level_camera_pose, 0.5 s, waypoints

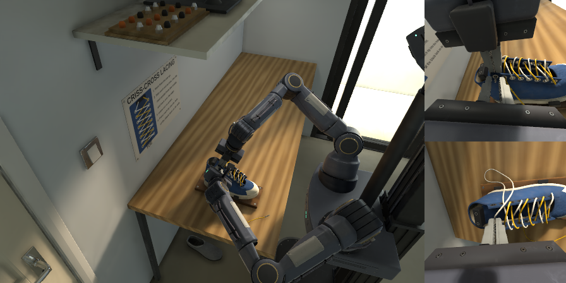R 45 875 869, -34 93 13, 87 36 -33, 3. L 31 880 837, 5 42 91, 77 56 -30, 14. Base. Camera 1047, 0 65 76, 100 0 0
R511719467466593513587536467003 L508720459505542591577556470014 B500500500

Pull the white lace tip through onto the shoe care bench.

L508720459505542591577556470006
